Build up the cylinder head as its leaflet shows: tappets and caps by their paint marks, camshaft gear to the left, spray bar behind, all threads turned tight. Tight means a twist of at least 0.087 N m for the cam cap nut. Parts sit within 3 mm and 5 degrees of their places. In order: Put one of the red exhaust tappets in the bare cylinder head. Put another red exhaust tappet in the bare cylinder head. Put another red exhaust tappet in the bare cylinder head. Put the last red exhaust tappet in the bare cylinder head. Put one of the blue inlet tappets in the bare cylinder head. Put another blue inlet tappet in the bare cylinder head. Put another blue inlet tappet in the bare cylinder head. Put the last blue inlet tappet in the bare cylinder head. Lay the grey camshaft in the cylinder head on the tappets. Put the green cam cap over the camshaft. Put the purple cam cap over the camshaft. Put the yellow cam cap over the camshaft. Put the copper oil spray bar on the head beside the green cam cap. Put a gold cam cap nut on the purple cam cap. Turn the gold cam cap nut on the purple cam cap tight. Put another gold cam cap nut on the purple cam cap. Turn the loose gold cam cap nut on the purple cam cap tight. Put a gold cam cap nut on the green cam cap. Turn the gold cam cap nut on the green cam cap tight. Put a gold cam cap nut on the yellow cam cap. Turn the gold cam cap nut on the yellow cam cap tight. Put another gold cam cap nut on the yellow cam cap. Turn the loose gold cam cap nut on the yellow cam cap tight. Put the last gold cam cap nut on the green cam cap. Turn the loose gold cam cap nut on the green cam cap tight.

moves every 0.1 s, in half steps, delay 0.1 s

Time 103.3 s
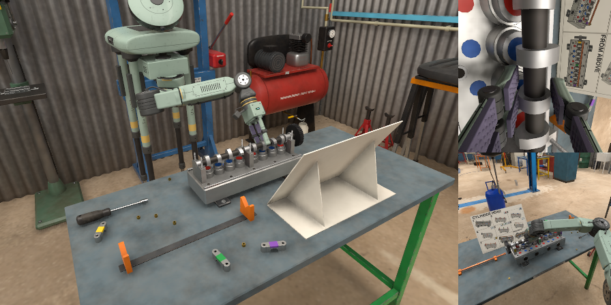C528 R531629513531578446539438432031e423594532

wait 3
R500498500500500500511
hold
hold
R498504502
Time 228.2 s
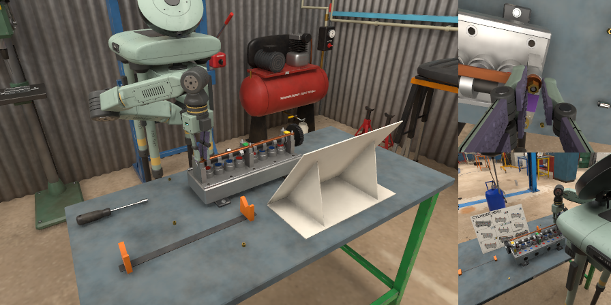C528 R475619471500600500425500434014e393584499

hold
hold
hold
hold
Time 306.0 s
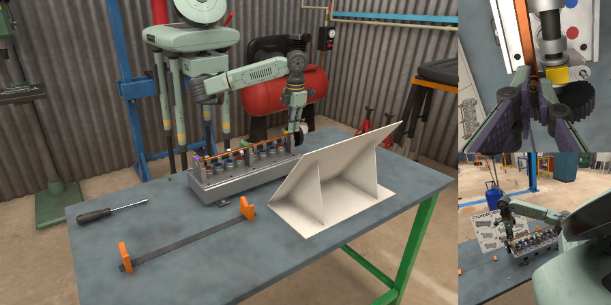C528 R558618520500600500470500595007e474584537

R502502500500604500500
R502502498500606500500
R502502498500606500500
R502502498498608500500
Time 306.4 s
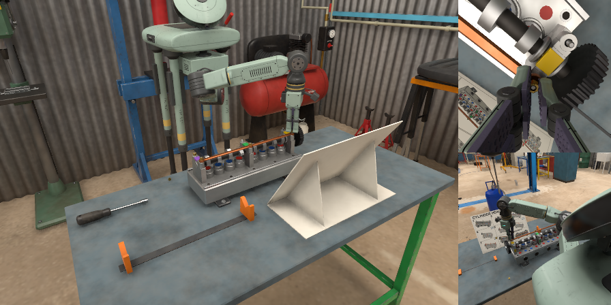C528 R558618520500600500542499591006e473579538

R502502498498606500500
R500502498500606500500e501494504
R500502498500606500500
R500502498500606500500e502504498
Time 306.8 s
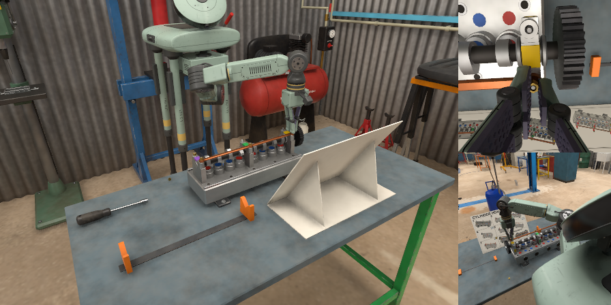C528 R559618520500600500594500535006e473575541

R500502498500606500500e502502498
R500502498500606500500e502502498
R500502498498606500500e502504498
R500502498500602500500
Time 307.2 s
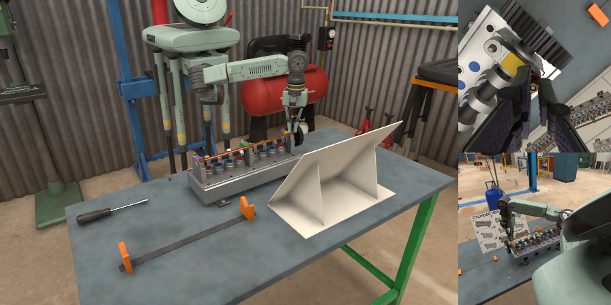C528 R559618519500600500592500460006e473575540

R500502498500590500500
R500502500500576500500e500502500
R500502500500546500500e502518491
R500502500500518500500
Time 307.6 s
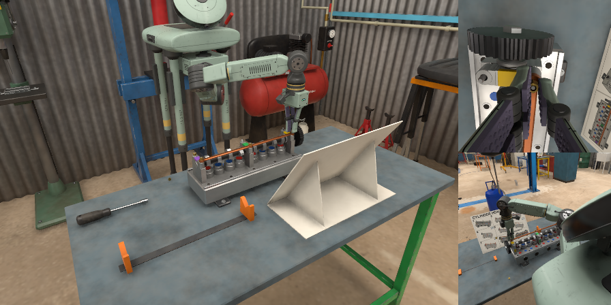C528 R558618519500600500553500415006e473574541

hold
hold
R500502500500498500508
hold
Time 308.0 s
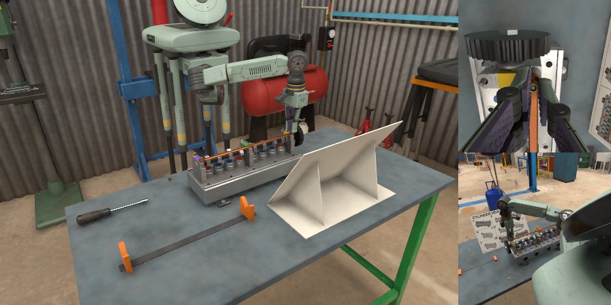C528 R558618519500600500550500413006e473576540

hold
R500500500500500500500
R500498500500490500500
R500500502500468500500
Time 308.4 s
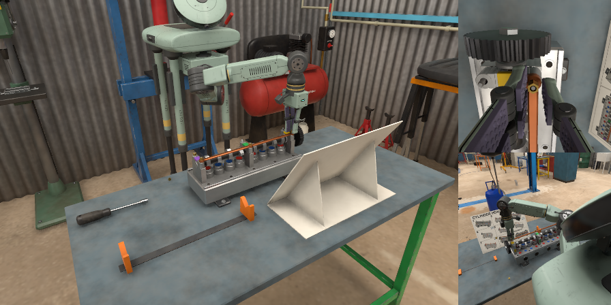C528 R558619519500600500550500414014e473576540

R500500502500440500500
R500502502500414500500
R500502500500400500500
R500500500500396500500
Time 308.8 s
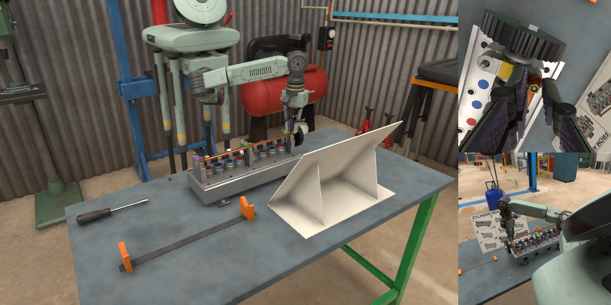C528 R558619520500600500585500447014e473578539

R498500500500394502500
R500500500500392500500
R500500500500394500500
R500500500500394500500e502500500
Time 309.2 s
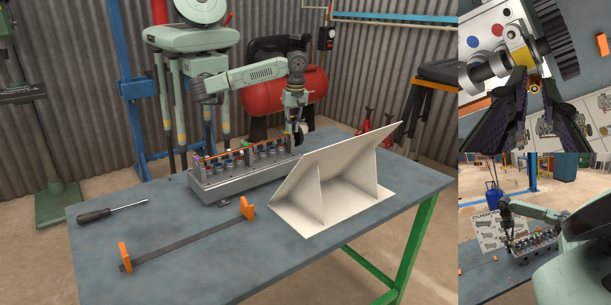C528 R558619520500600500598500520014e474583537

R500500500500396500500
R500500500500394500500
R500500500500392500500e498494502
R500502500500392500500
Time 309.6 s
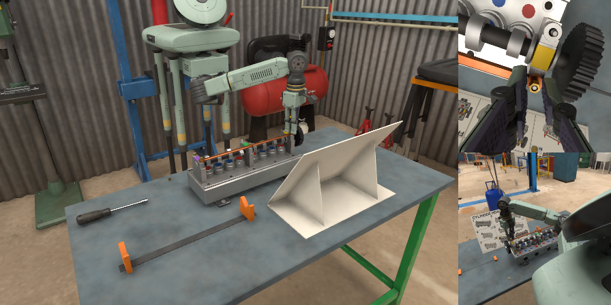C528 R558619520500600500557500582014e474585536

R500498500500392500500
R500500500500392500500e500498500
R500502500500402500500
R498500502500416500500
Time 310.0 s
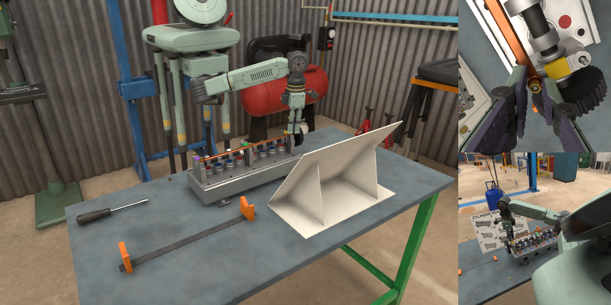C528 R558619519500600500485500599014e474584536

R498500502500438500500
R500500500500468500500
hold
hold
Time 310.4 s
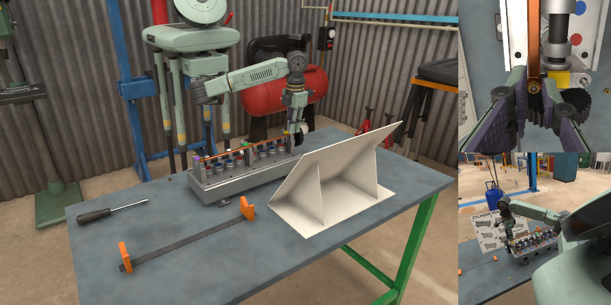C528 R558619520500600500450500587014e474586536

R500500500500500500500
hold
R500500500500500500492
hold
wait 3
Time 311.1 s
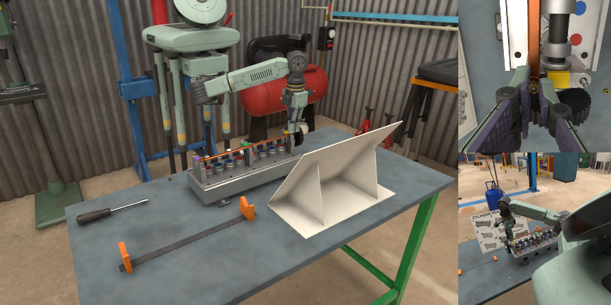C528 R558619520500600500450500587008e474586536

hold
R500500500500510500500
R500500500498534500500
R500498500498560500500
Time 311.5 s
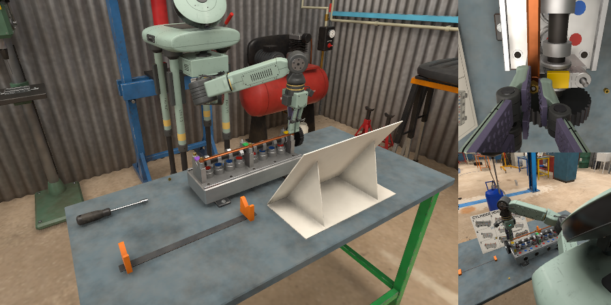C528 R558619520500600500452500588007e474585536

R500498500500584500500
R502498498500600500500
R502498498500604500500
R502498498498606498500
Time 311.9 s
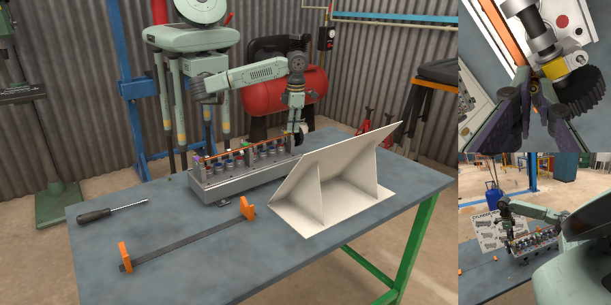C528 R558619520499600500506500600007e474582537

R500498498498606498500
R500498498500606500500
R500498498500606500500
R500498498498604500500e501490504
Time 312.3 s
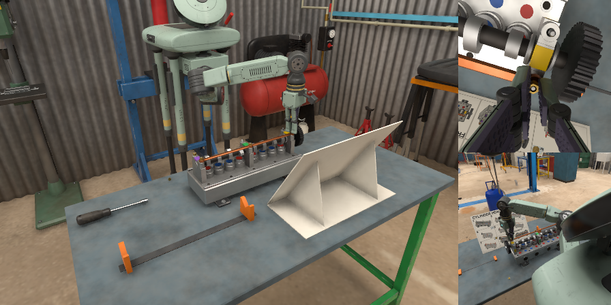C528 R559619520500600500573500568007e473576540

R500500498498608500500
R500500498500608500500e502506498
R500500498500606500500
R500500498500606500500e500496502
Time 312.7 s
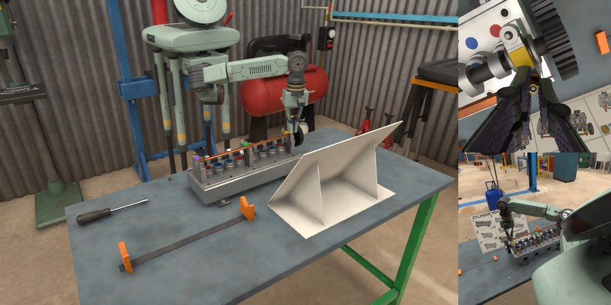C528 R559619520500600500600500499007e472575540

R500500498498608500500e500504498
R500500498500600500500
R500500498500586500500
R500500500500562500500
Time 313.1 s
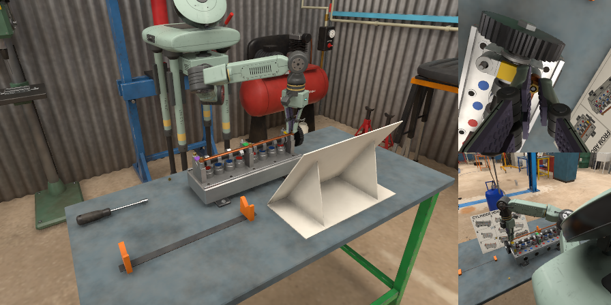C528 R559619519500600500572500431007e473575541

R500500500500530500500
R500500500500510500500
hold
hold
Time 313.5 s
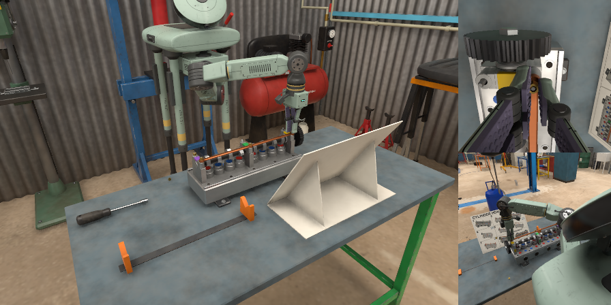C528 R558619519500600500550500413007e472572542

R500498500500498500508
hold
R500500500500500500500
hold
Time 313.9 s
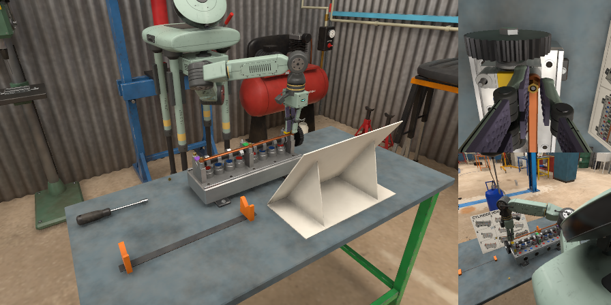C528 R558618519500600500550500414014e472572542

R500500500500490500500
R498500500500466500500
R498498502500440500500
R500500500500416500500
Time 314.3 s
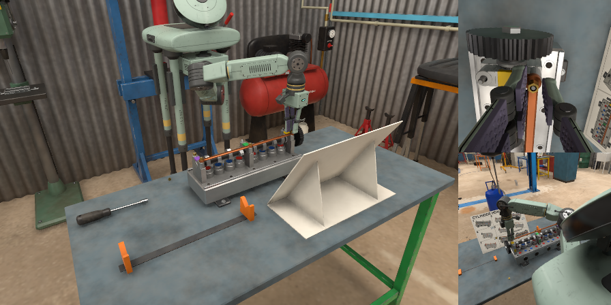C528 R558618519500600500559500419015e472573541

R500498500500400500500
R500500500500396500500e505532485
R500500502500392500500
R500502500500394500500
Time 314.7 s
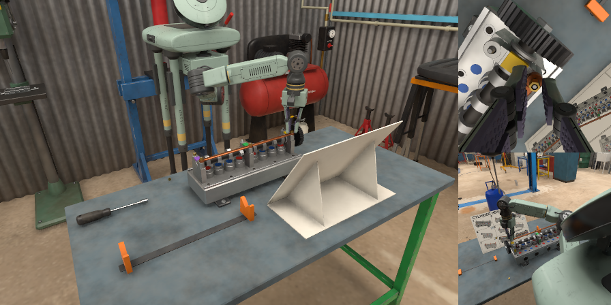C528 R558618519500600500596500473015e473578539

R500502500500394500500
R500500500500394500500
R500500500498392500500
R500500500498394500500e502500500
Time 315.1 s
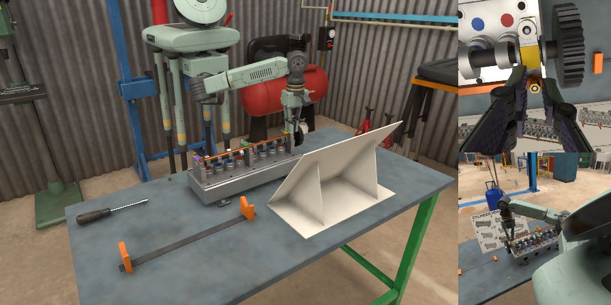C528 R558618520500600500588500547015e474584537

R500500500500392502500
R500498500500394502500
R500500500500392500500e498494502
R500500500500392500500
